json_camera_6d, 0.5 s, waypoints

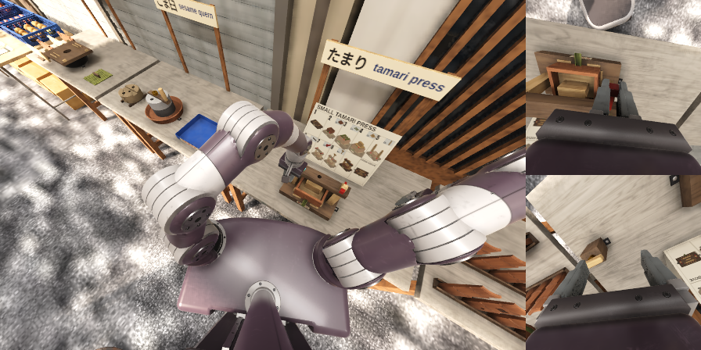R 582 146 686, 1 47 88, -62 -69 37, 94. L 110 8 744, -1 48 88, -82 -51 27, 17. Base. Camera 872, 0 -48 -88
{"right": {"position": [0.582, 0.146, 0.686], "rotation": [-0.781, 0.555, -0.286, -0.624, -0.686, 0.374], "gripper": 0.094}, "left": {"position": [0.110, 0.008, 0.744], "rotation": [-0.576, 0.712, -0.401, -0.817, -0.511, 0.267], "gripper": 0.017}, "base": [0.000, 0.000, 0.000]}

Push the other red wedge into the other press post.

{"right": {"position": [0.649, 0.181, 0.698], "rotation": [-0.537, 0.744, -0.397, -0.843, -0.469, 0.263], "gripper": 0.094}, "left": {"position": [0.115, 0.007, 0.746], "rotation": [-0.549, 0.730, -0.407, -0.836, -0.484, 0.259], "gripper": 0.000}, "base": [0.000, 0.000, 0.000]}
